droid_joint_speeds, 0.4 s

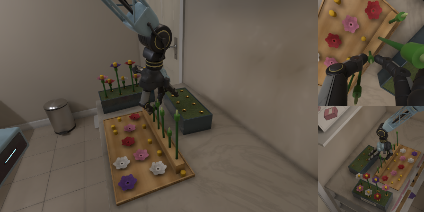R joints -21 30 8 106 6 45 -18, 609 329 121, -7 13 -99, 75 66 4, 13, tips 0 -20 176, 30 125 157, 0 17 179, -30 125 157. Torso joints 440. Camera 543 -266 479, 13 85 -51, 98 -18 -5

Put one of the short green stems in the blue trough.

[0.00, -0.04, 0.00, -0.02, 0.00, 0.06, 0.01, 1.00, 0.000, 0.031, -0.014, 0.000, -0.025, 0.019, 0.000, -0.048, -0.025, 0.000, -0.025, 0.019, 0.000]
